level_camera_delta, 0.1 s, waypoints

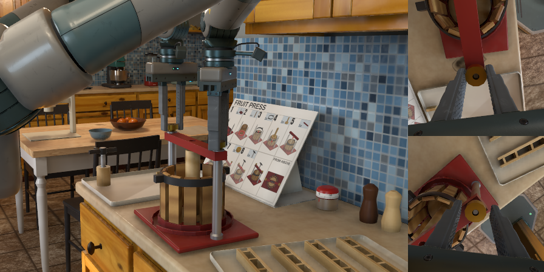R 33 205 1041, 0 100 0, -31 0 -95, 47. L -83 204 1264, 0 100 0, -89 0 -46, 33. Base. Camera 443, 0 18 98, 100 -1 0

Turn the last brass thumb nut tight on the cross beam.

R499500499500444500497 L500500500500548500467 B500501500
